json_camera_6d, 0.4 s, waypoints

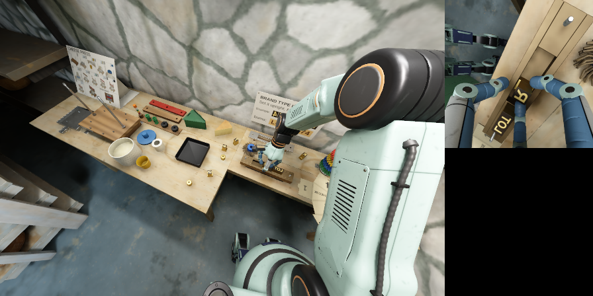R 211 88 723, -13 70 70, 44 -59 68, 37, tips 0 -25 146, 24 13 146, -22 15 146. Base. Camera 717, 0 -54 -84
{"arm": {"position": [0.211, 0.088, 0.723], "rotation": [-0.890, -0.394, 0.230, 0.437, -0.594, 0.675], "gripper": 0.037, "thumb": [0.000, -0.025, 0.146], "index": [0.024, 0.013, 0.146], "middle": [-0.022, 0.015, 0.146]}, "base": [0.000, 0.000, 0.000]}

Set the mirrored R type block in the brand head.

{"arm": {"position": [0.212, 0.078, 0.713], "rotation": [-0.887, -0.397, 0.235, 0.442, -0.584, 0.680], "gripper": 0.041, "thumb": [0.000, -0.026, 0.147], "index": [0.023, 0.013, 0.147], "middle": [-0.032, 0.015, 0.148]}, "base": [0.000, 0.000, 0.000]}
